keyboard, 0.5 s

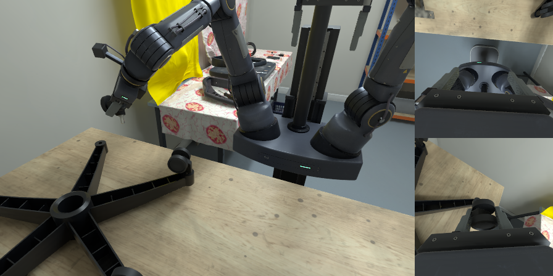R -261 263 615, -63 70 32, 1 -41 91, 49. L 256 102 571, 0 100 0, -90 0 43, 110. Camera 463, -1 52 85, 100 1 0

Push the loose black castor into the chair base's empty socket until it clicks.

R> a79 f57 w42 i1 q12 j17 x10
